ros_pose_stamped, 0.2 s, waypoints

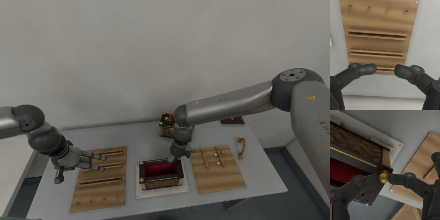R 448 -27 132, 0 0 -100, 68 -73 0, 11, tips 0 -17 129, 23 77 145, 0 12 131, -23 89 140. L 335 383 203, 0 0 -100, -22 98 0, 25, tips 0 23 129, 23 -102 129, 0 -20 130, -23 -102 129. Base. Camera 133 10 828, 66 6 -75, 9 -100 0
right_pose: {position: {x: 0.4483, y: -0.0270, z: 0.1316}, orientation: {x: -0.930, y: -0.367, z: 0.001, w: 0.000}}
right_gripper: {position: 0.0109}
right_thumb: {thumb_x: 0.0000, thumb_y: -0.0165, thumb_z: 0.1291}
right_index: {index_x: 0.0230, index_y: 0.0774, index_z: 0.1449}
right_middle: {middle_x: 0.0000, middle_y: 0.0121, middle_z: 0.1305}
right_ring: {ring_x: -0.0230, ring_y: 0.0890, ring_z: 0.1401}
left_pose: {position: {x: 0.3350, y: 0.3834, z: 0.2026}, orientation: {x: 0.110, y: -0.994, z: 0.000, w: 0.000}}
left_gripper: {position: 0.0248}
left_thumb: {thumb_x: 0.0000, thumb_y: 0.0227, thumb_z: 0.1290}
left_index: {index_x: 0.0230, index_y: -0.1022, index_z: 0.1289}
left_middle: {middle_x: 0.0000, middle_y: -0.0198, middle_z: 0.1301}
left_ring: {ring_x: -0.0230, ring_y: -0.1025, ring_z: 0.1293}
base: {forward: 0.0000, left: 0.0000, turn_left: 0.000}

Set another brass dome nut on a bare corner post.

right_pose: {position: {x: 0.4476, y: -0.0283, z: 0.1298}, orientation: {x: -0.991, y: -0.131, z: 0.001, w: 0.000}}
right_gripper: {position: 0.0000}
right_thumb: {thumb_x: 0.0000, thumb_y: -0.0105, thumb_z: 0.1261}
right_index: {index_x: 0.0230, index_y: 0.0780, index_z: 0.1450}
right_middle: {middle_x: 0.0000, middle_y: 0.0031, middle_z: 0.1265}
right_ring: {ring_x: -0.0230, ring_y: 0.0896, ring_z: 0.1400}
left_pose: {position: {x: 0.3352, y: 0.3836, z: 0.2024}, orientation: {x: 0.110, y: -0.994, z: 0.000, w: 0.000}}
left_gripper: {position: 0.0249}
left_thumb: {thumb_x: 0.0000, thumb_y: 0.0228, thumb_z: 0.1291}
left_index: {index_x: 0.0230, index_y: -0.1023, index_z: 0.1288}
left_middle: {middle_x: 0.0000, middle_y: -0.0206, middle_z: 0.1303}
left_ring: {ring_x: -0.0230, ring_y: -0.1025, ring_z: 0.1295}
base: {forward: 0.0000, left: 0.0001, turn_left: 0.000}
